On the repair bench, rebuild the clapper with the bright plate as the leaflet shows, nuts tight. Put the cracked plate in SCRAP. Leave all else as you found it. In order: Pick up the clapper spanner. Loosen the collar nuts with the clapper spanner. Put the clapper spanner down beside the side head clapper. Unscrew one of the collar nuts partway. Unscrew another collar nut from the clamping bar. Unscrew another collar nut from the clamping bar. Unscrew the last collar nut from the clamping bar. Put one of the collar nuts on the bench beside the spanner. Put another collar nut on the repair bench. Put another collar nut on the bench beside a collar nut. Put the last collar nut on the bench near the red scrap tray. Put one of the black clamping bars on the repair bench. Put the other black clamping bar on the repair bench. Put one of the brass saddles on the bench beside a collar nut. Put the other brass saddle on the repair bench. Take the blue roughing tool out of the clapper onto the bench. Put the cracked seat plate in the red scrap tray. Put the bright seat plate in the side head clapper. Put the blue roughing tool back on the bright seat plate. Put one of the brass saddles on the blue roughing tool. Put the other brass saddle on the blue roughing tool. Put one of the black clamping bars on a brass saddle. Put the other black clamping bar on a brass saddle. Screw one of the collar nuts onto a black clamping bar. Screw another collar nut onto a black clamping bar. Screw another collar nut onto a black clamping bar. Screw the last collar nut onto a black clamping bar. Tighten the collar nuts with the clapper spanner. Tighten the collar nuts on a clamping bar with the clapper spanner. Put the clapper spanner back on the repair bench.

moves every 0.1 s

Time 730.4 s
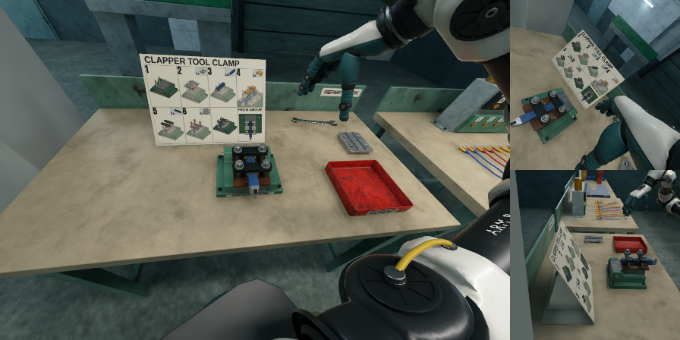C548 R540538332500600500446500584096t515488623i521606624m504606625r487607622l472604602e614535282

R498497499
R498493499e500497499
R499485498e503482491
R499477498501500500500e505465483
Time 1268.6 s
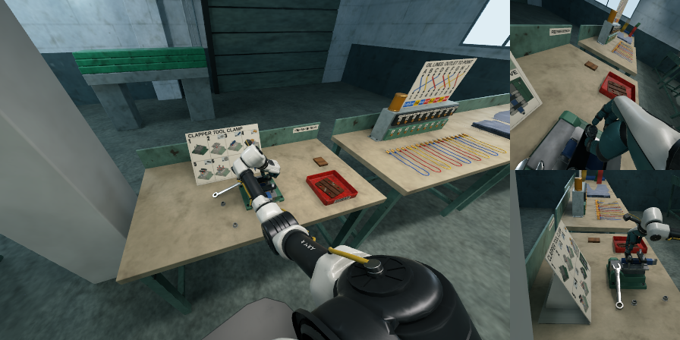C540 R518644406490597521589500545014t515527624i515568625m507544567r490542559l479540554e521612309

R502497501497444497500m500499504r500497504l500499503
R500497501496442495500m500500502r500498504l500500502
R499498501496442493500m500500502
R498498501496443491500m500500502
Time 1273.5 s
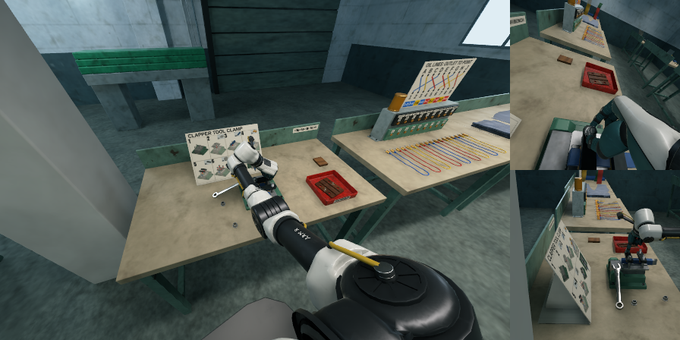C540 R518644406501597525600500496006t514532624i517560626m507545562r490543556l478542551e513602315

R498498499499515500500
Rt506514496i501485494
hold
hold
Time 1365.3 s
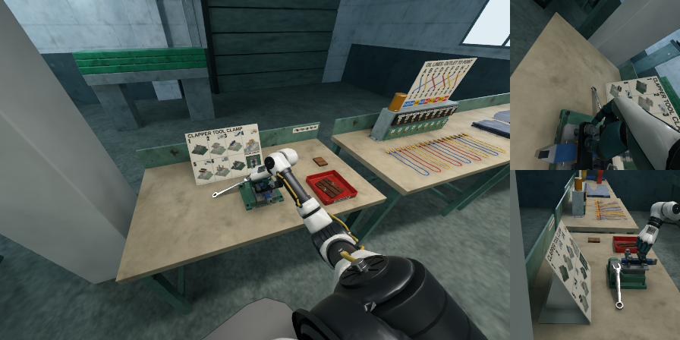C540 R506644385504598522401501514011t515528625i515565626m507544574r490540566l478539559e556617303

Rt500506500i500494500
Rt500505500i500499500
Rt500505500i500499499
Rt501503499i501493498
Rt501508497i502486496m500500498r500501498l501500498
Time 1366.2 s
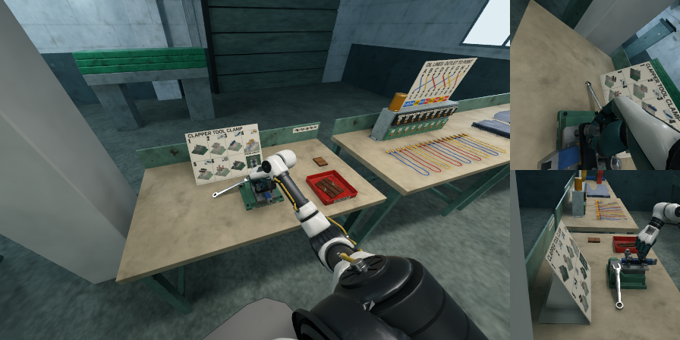C540 R505644385507598516408501540005t515533624i516562626m507544570r490540562l479539556e555619301

R500498500492558505500m500500497r500500497
R501499501492560508500m500500497r500500497l500500498
R501499500493560511500i502483494m500500497r500501497l500500498
R502499499495560512500
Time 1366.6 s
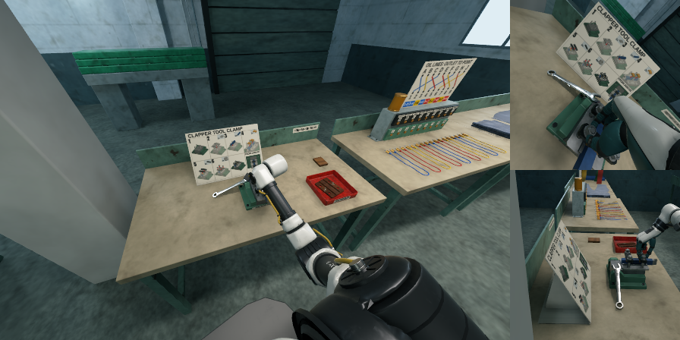C540 R506644385501600500464500593005t515532624i515561626m507544567r490540558l479539553e545625296

R502499499498560513500m500500497r500501498l500501498
R502499498501560513500
R501499497503559511500
R500499497504560509500m500501498r499501499l500501499
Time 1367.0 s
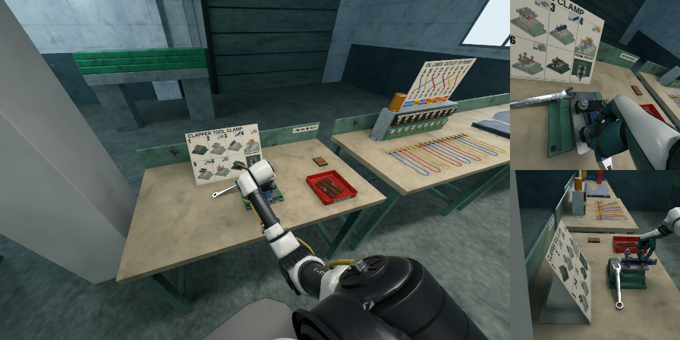C540 R506644385485599507542500591006t515532624i515561625m507544564r490541557l479540552e533628291

R499499497505560506500
R498499497505560504500
R497499498504560501500i503485495r500502499l500501500
R497499498503559501500
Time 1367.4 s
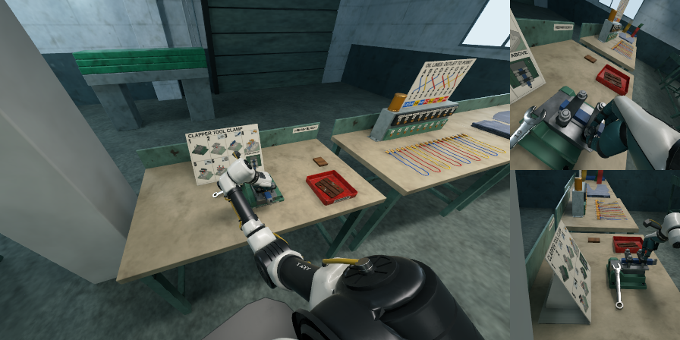C540 R506644385492597523595500532006t513532624i516560625m507545563r490543556l478542551e516623294

R496499499503558501500
R498498499503545501500
R499498500501525500500t506516495i501485495
hold
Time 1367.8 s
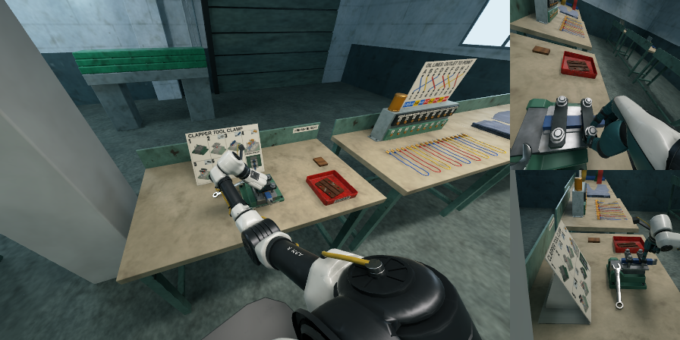C540 R506644385504596526598501482006t512532624i516561626m507545563r490543556l478542551e507613303

hold
hold
R500498500499497500500t503509498i501492498
R500498500497490499500t499500500i500501500
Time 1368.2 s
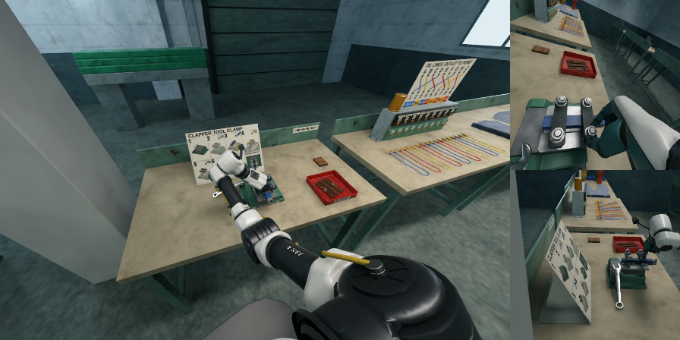C540 R506644385504597525599500484006t513532624i515561626m507545563r490543556l478542551e507612303

R501499500498472499500t500498500i500502500
R502499500499455500500t500496500i500504500
R503499499499445500500t501494500i500506500m500500502r500499502l500499501
R503497499498443499500t501494500i499506500m500497504r500496503l501498505
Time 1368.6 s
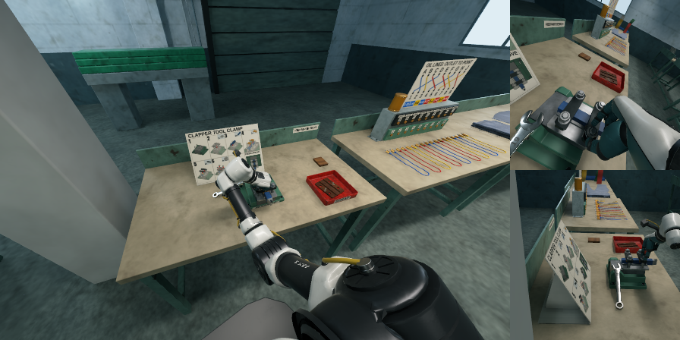C540 R506644385490597521591500542014t513527624i515567626m507545564r490542557l478541552e514622294

R502498500497443497500t502497500i500503500m500499505r500499505l500499503
R500498501496443496500t501500500m499499507r500499503l501498504
R499498502495442493500t501501500i500499500m500499504r500500506l501498503
R498498502496442491500m500499504l501499503
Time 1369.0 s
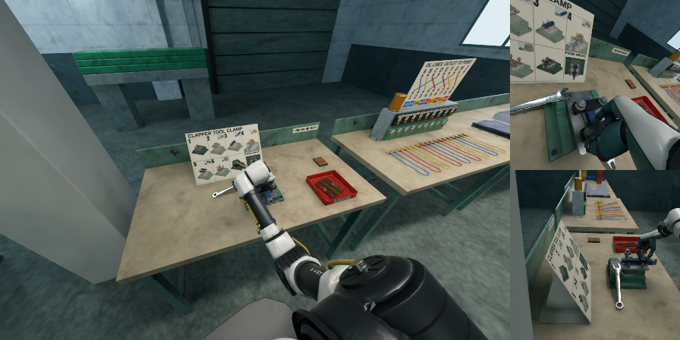C540 R506644385487599505535500594015t515525624i515569626m507543570r490540563l479538557e530628291

R498498500498442489500m500500502r500500504
R497498499499442488500m500500502r500500502l500500502
R497498498502442487500m500501502
R497498498504442488500l500500501
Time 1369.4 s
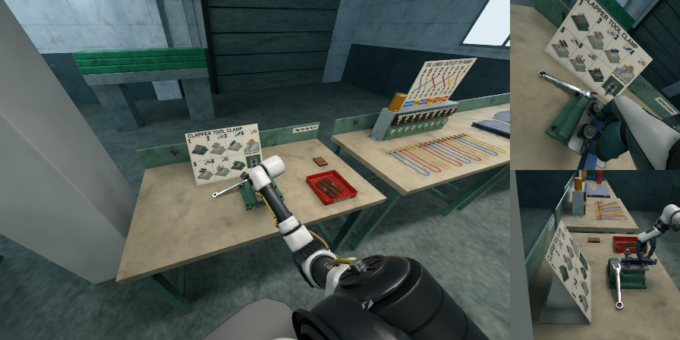C540 R506644385503600502459500591015t515525624i515568626m507543573r490540566l479538559e543626294

R498499497507442489500
R499498497508442491500
R500499497508443495500
R501498498507446497500
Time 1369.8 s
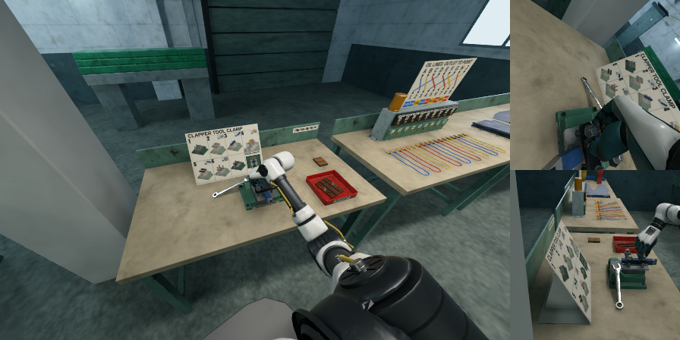C540 R505644385507598518407501536015t515525624i515568626m507543573r490540566l478539559e553621300

R501498498504464499500m500500501
hold
hold
R500498499500500500500
